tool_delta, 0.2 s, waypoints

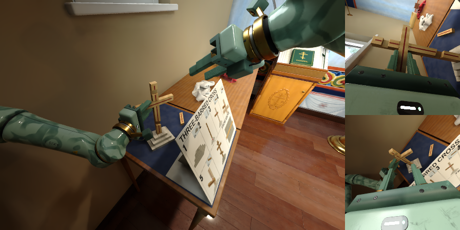R 77 132 318, -56 63 53, 83 39 41, 46. L -93 292 382, 39 0 92, -1 100 0, 23. Base. Camera 523, 0 66 75, 100 0 0

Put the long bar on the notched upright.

R500500500 L500500500500500500517 B500500500
